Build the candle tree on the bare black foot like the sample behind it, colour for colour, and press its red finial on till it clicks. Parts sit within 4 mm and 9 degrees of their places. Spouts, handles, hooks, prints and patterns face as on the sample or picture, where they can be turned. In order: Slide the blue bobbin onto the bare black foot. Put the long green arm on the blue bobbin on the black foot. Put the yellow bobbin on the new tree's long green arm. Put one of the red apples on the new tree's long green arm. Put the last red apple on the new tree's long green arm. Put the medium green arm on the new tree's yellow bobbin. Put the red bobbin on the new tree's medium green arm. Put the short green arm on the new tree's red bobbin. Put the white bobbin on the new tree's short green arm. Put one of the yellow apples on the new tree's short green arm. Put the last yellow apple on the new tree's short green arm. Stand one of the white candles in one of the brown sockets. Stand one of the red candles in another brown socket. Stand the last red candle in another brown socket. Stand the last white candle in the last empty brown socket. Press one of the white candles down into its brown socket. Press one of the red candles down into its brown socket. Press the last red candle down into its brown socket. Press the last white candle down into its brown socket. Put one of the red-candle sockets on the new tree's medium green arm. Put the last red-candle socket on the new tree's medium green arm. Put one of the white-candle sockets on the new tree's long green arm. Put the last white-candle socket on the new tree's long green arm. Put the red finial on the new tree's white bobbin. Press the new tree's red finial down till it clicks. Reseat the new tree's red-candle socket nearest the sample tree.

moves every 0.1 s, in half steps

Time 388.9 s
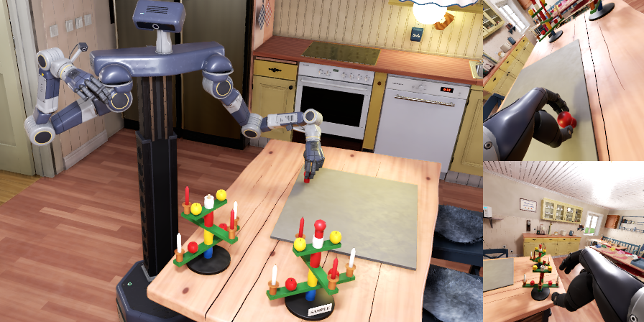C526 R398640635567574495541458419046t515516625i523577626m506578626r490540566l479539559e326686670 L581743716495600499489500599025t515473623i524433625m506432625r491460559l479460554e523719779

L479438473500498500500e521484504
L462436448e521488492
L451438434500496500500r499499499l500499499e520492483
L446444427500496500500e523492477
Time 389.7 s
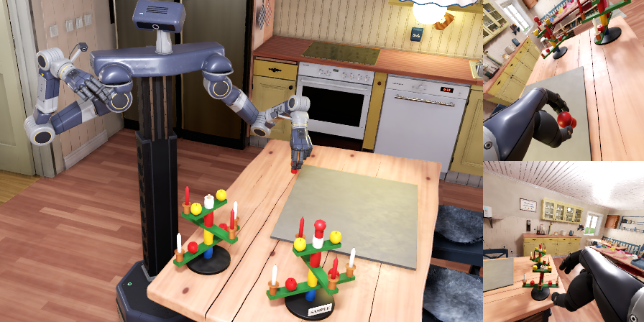C526 R398640635567574495541458419046t515516625i523577626m506578626r490540566l479539559e326686670 L562719689495600499484500599025t515473623i524433625m506432625r490458556l478459551e534713770

L440458422500496500500e537476449
L443458422500494500500e537472442
L443458422497494499500e537468438
L442460420497496499500
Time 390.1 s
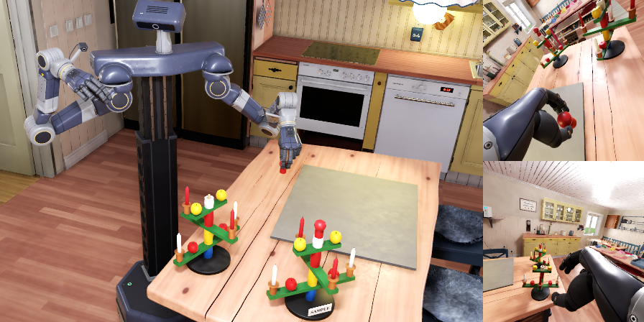C526 R398640635567574495541458419046t515516625i523577626m506578626r490540566l479539559e326686670 L549709671495600499480500598025t515473623i524433625m506432625r490458556l478459551e543707757

L442460420498496501500
L442460420500494500500
L442462420500494500500
L442464420497496499500e509454415
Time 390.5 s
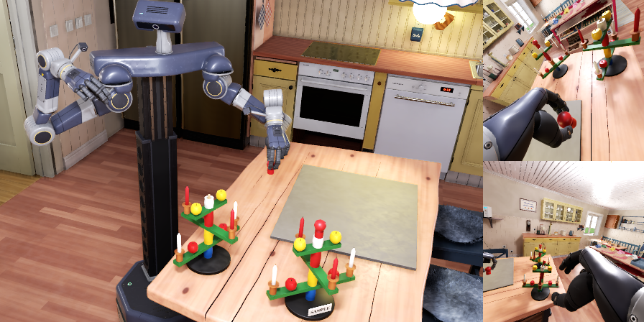C526 R398640635567574495541458419046t515516625i523577626m506578626r490540566l479539559e326686670 L537702655495600499477500597025t515473623i524433625m506432625r490458556l478459551e548698738

L442464423497496499500
L442464423500494500500
L442464420500494500500
L442466420497496499500
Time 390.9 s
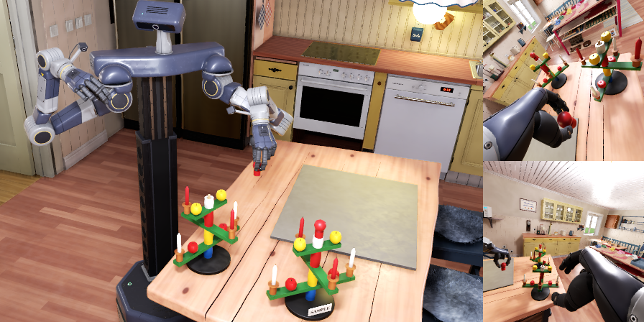C526 R398640635567574495541458419046t515516625i523577626m506578626r490540566l479539559e326686670 L522693635495600499473500596025t515473623i524433625m506432625r490458556l478459551e546687718

L442466420497496499500e466452418
L442466420498494501500e461448421
L442468420498494501500e453450423
L442470420499496498500e444454427
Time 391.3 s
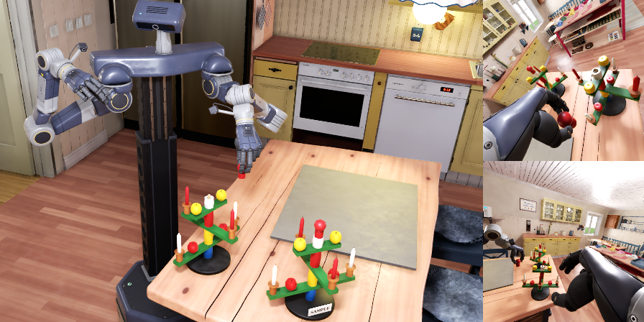C526 R398640635567574495541458419046t515516625i523577626m506578626r490540566l479539559e326686670 L509686616495600498469500595025t515473623i524433625m506432625r490458556l478459551e537676700

L441470419499496498500e438450432
L441474419497494499500
L445478421497494499500
L449482428
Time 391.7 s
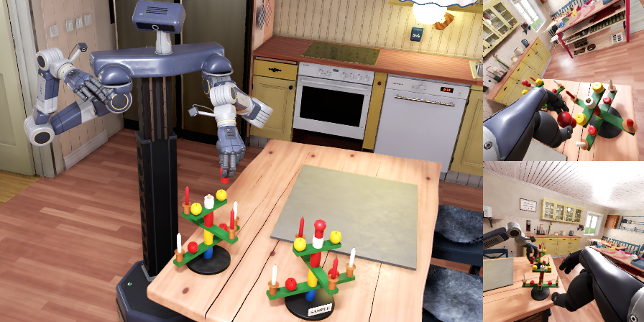C526 R398640635567574495541458419046t515516625i523577626m506578626r490540566l479539559e326686670 L496680597496600498466500594025t515473623i524433625m506432625r490458556l478459551e521665686

L462494448497498499500
L476504468497496499500
L492506486
hold
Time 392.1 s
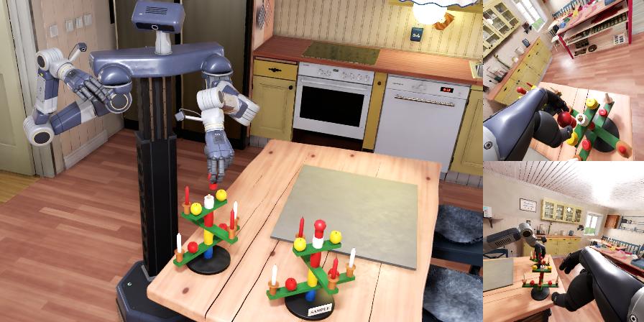C526 R398640635567574495541458419046t515516625i523577626m506578626r490540566l479539559e326686670 L489680588496600498464501593025t515473623i524433625m506432625r490458556l478459551e511661681

hold
L502498503
hold
L498500501
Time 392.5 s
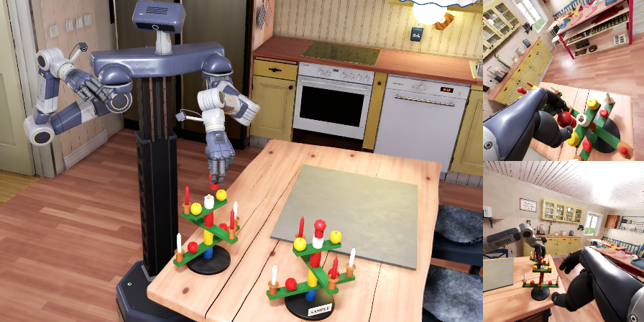C526 R398640635567574495541458419046t515516625i523577626m506578626r490540566l479539559e326686670 L489680588496600497464501593025t515473623i524433625m506432625r490458556l478459551e511662681

L490504492
L482508483501500502500
L483510484
L490510492
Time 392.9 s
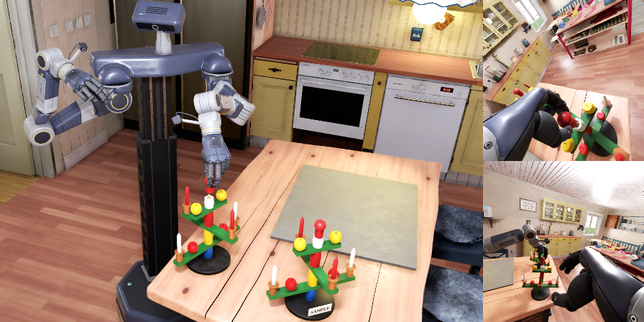C526 R398640635567574495541458419046t515516625i523577626m506578626r490540566l479539559e326686670 L486682585495600498464500593025t515473623i524433625m506432625r490458556l478459551e506661679

L500508500
L503506505t500485496m500508498r500499499
L503506505
L500506504
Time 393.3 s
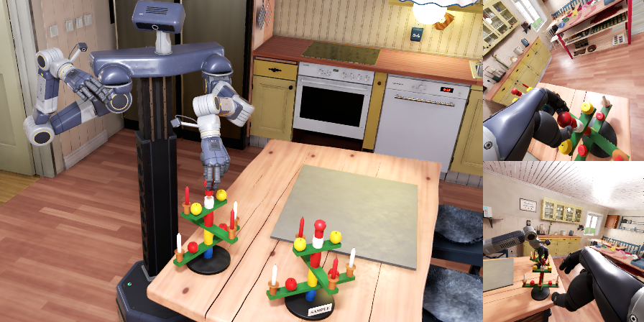C526 R398640635567574495541458419046t515516625i523577626m506578626r490540566l479539559e326686670 L486684584495600498464500593025t514473623i524433625m506432625r490457556l478459551e506662679

L499508503
L499510503
L500508504i499507498m500508497
Lm500509497
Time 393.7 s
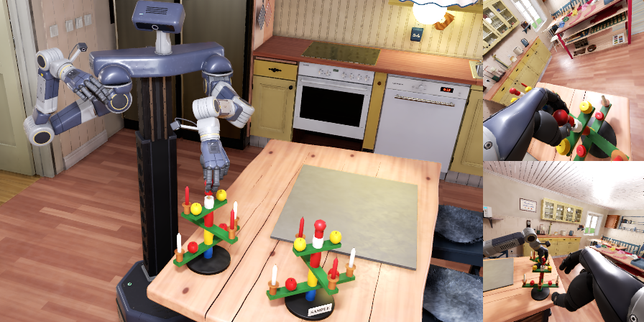C526 R398640635567574495541458419046t515516625i523577626m506578626r490540566l479539559e326686670 L486686584495600498464501593017t514467622i523437624m506435624r490457556l478459551e506663679

hold
Lt501488497
hold
hold
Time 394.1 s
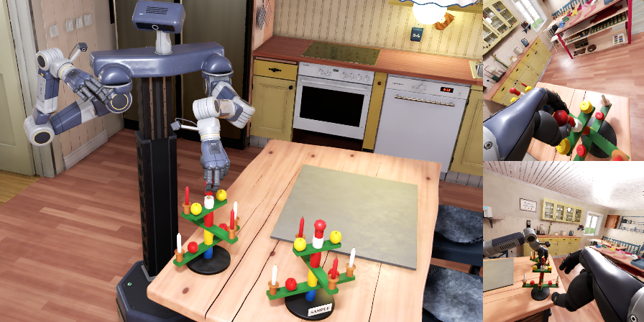C526 R398640635567574495541458419046t515516625i523577626m506578626r490540566l479539559e326686670 L486686584495600498464501593016t514468623i523438624m506436624r490457556l478459551e506663679

hold
L503498505
hold
hold
hold
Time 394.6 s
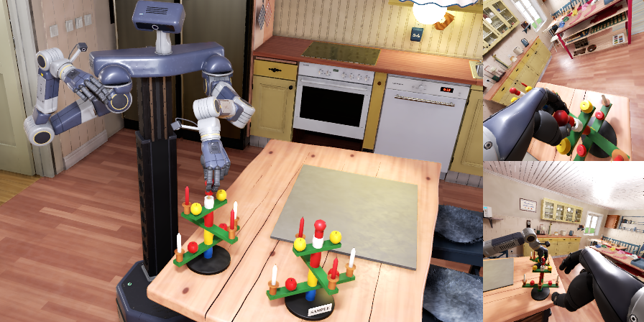C526 R398640635567574495541458419046t515516625i523577626m506578626r490540566l479539559e326686670 L486686584495600498464501593016t514468623i523438624m506436624r490457556l478459551e507663679

L500492504
L500488504
hold
hold
hold
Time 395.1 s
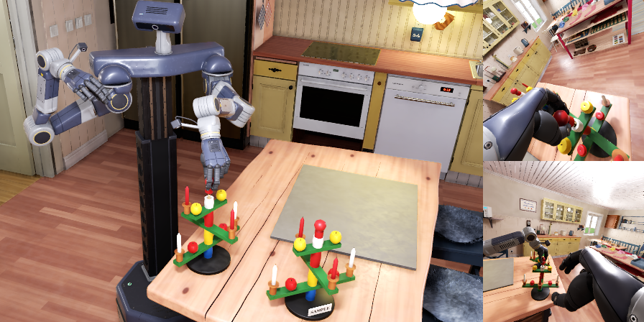C526 R398640635567574495541458419046t515516625i523577626m506578626r490540566l479539559e326686670 L486685585495600498464501593016t514468623i523438624m506436624r490457556l478459551e506663679

L500500504499500498500
L500500504500500496500
L500500504500500493500
L498500504500500493500
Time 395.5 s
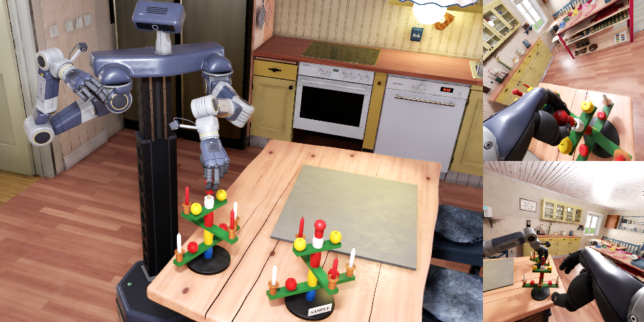C526 R398640635567574495541458419046t515516625i523577626m506578626r490540566l479539559e326686670 L486685585499600498464502593016t514468623i523438624m506436624r490457556l478459551e506662679

L498500504499500494500
L499502505499500494500
L500502504501500495500
L500500504501500495500
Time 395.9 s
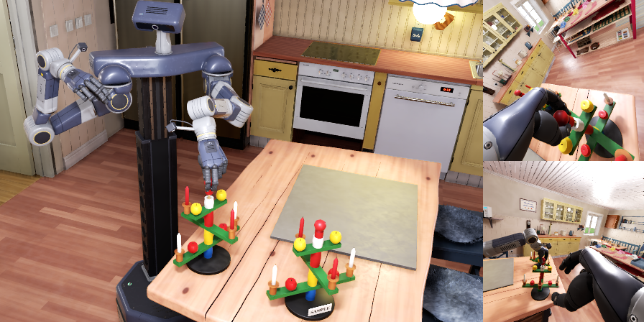C526 R398640635567574495541458419046t515516625i523577626m506578626r490540566l479539559e326686670 L486686585504600498464503593016t514468623i523438624m506436624r490457556l478459551e505662679

hold
hold
L500500504
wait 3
L500502504
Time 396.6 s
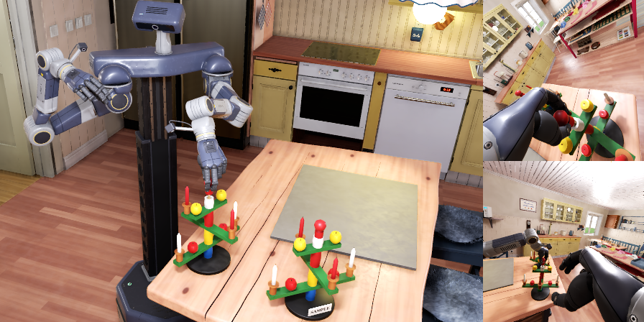C526 R398640635567574495541458419046t515516625i523577626m506578626r490540566l479539559e326686670 L486686585505600498464504593016t514468623i523438624m506436624r490457556l478459551e505662679

L500506504
L502508503
L502506503e504498502
L502508503
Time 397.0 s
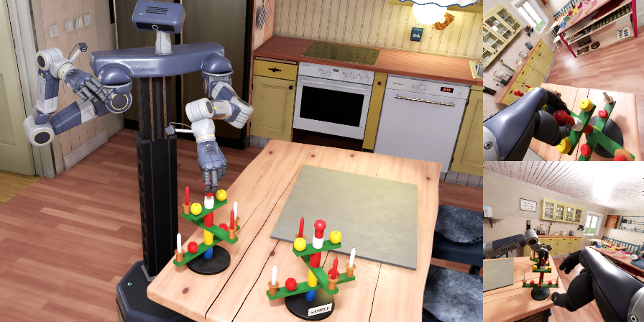C526 R398640635567574495541458419046t515516625i523577626m506578626r490540566l479539559e326686670 L485688585505600498464504593016t514468623i523438624m506436624r490457556l478459551e505663679

L502508503t502488497i500505499
L500506504
hold
Lt502490497i499504499
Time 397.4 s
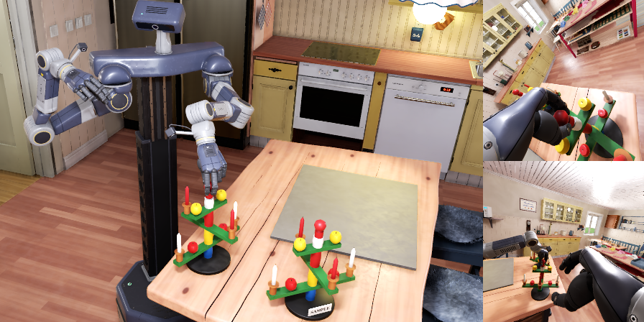C526 R398640635567574495541458419046t515516625i523577626m506578626r490540566l479539559e326686670 L486689585505600498464504593016t514468623i524438624m506436624r490457556l478459551e506664679

Lt501491498m499507498
Lt501494498i500502499m499505498
Lt500498500i500501500m500502500
Lt499500500i500499500m501499500
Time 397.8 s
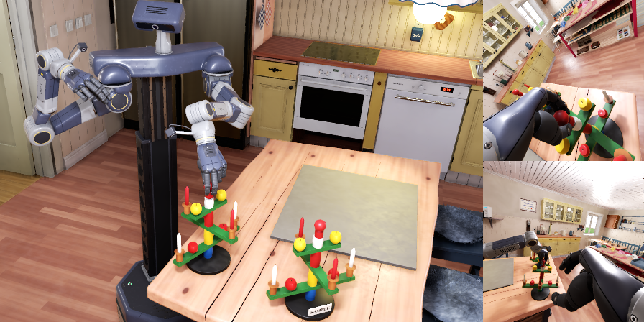C526 R398640635567574495541458419046t515516625i523577626m506578626r490540566l479539559e326686670 L486689585505600498464504593017t515469624i524438624m506436625r490457556l478459551e506664679

Lt500502500i500498500m501497500
Lt500503500i500497500m500496500
Lt500504500i500496500m500496500
Lt500510500i500490501m500491500r500500503l500501502
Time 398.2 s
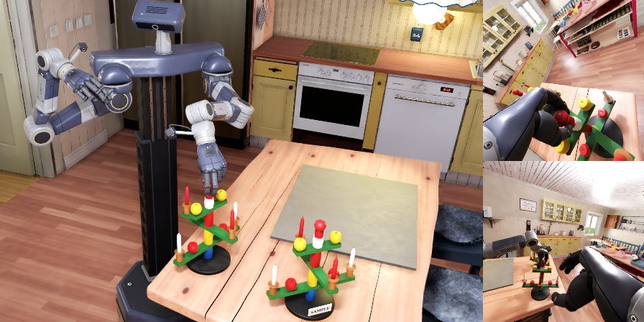C526 R398640635567574495541458419046t515516625i523577626m506578626r490540566l479539559e326686670 L485689585505600498464504593024t514472624i524434624m506432625r490457556l478459551e506664679

Lt500510500i500490501r500501504l501502505
Lr500502507l500501504
Lm500498500r500501504
Lr500499503l500500502
